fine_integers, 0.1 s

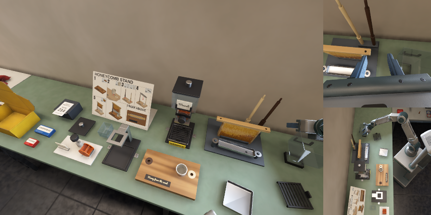R 669 261 1080, 41 49 -77, 78 -62 2, 46. Base. Head 60 47. Camera -36 219 1617, 35 59 -73, 86 -51 0
66938,26149,108037,-24415,-11915,-8954,4601,0,0,0,10405,8179

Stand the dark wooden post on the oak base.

69731,30437,110521,-23987,-12494,-8803,4601,-9,0,-2,10392,8179
